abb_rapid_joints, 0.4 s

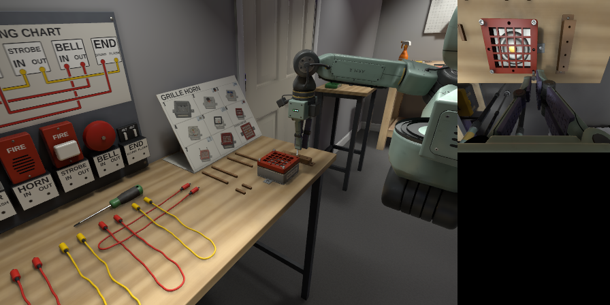R joints 82 105 -71 119 -68 99 29, 595 -130 109, 0 0 -100, 20 -98 0, 8. Torso joints 615. Base. Camera 131 483 449, 73 -52 -44, -60 -80 -6
MoveAbsJ [82.1,104.6,-70.8,118.9,-67.9,99.0,29.4], vmax, fine, tool0;
g_MoveTo 7.8;
Set_torso [614.8];
Set_base [0.0,0.0,0.0];

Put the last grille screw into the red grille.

MoveAbsJ [81.6,104.7,-71.6,119.1,-68.4,98.8,29.7], vmax, fine, tool0;
g_MoveTo 0.0;
